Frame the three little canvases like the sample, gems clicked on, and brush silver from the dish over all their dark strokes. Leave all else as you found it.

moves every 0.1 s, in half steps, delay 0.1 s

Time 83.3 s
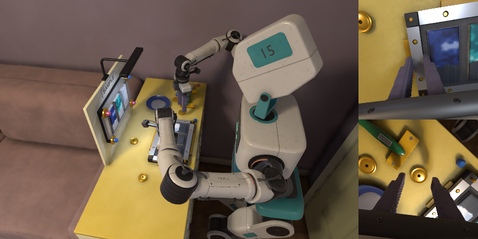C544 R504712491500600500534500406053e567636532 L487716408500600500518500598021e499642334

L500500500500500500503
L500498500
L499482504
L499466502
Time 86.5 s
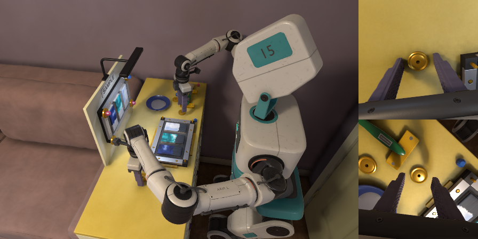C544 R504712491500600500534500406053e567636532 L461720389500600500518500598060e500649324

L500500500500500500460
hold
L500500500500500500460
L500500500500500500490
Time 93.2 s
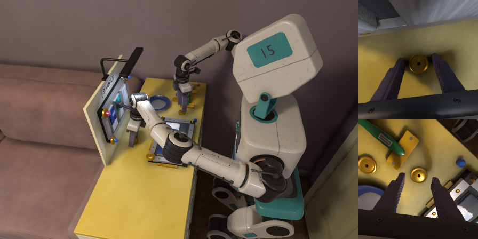C544 R504712491500600500534500406053e567636532 L444720440476597504517500599038e498651373

L500500500500500500462
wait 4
L500478500
L504456499
L522444489
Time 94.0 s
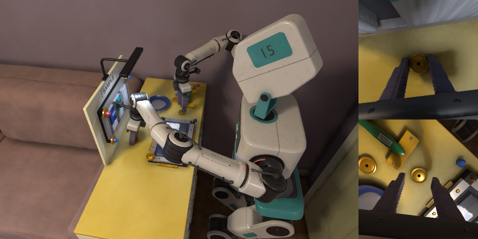C544 R504712491500600500534500406053e567636532 L444716440476597504517500599038e499649373

L545448474
L568464461
L584486454
L592500450
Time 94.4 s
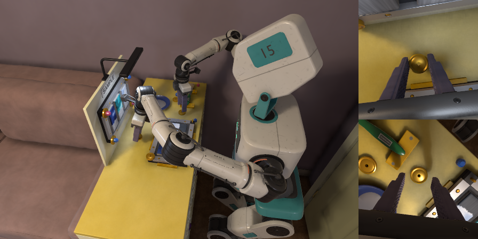C544 R504712491500600500534500406053e567636532 L453707435475597504517500599038e499642363

L591502448
L591500448e514474435
L592500450e517474443
L592502450e518480447
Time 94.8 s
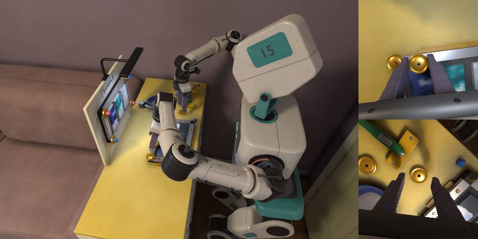C544 R504712491500600500534500406053e567636532 L475707422475597505517500599038e502634343

L591502448e519482451
L591502448e519484453
L590500451e519484459
L574504460e516488468
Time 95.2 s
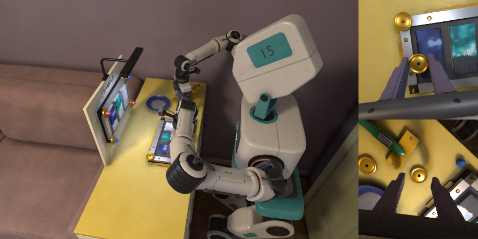C544 R504712491500600500534500406053e567637532 L495707410475597505517500599038e506630332

L554506472e511492480
L529504485
L509502495
hold
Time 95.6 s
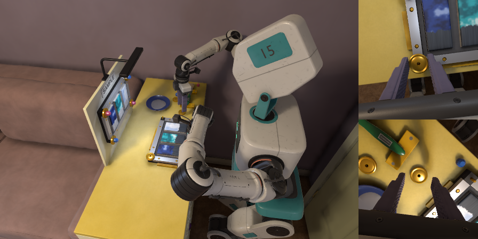C544 R504712491500600500534500406053e567637532 L505708405476597504517500599038e508629329

hold
L501506502
L502512501
L502516501
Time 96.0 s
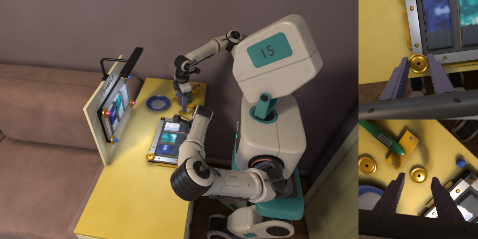C544 R504712491500600500534500406053e567637532 L505709405476597504517500599038e507629330

L500516500
L500518500
L500518500
L500512500
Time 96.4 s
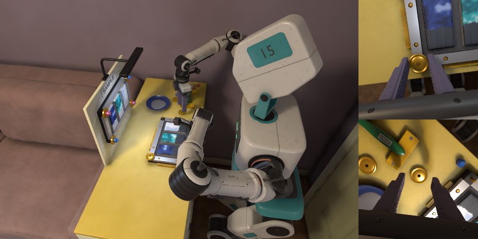C544 R504712491500600500534500406053e567637532 L505713405476597504517500599038e506631331

hold
hold
L500500500
L500500500500500500518
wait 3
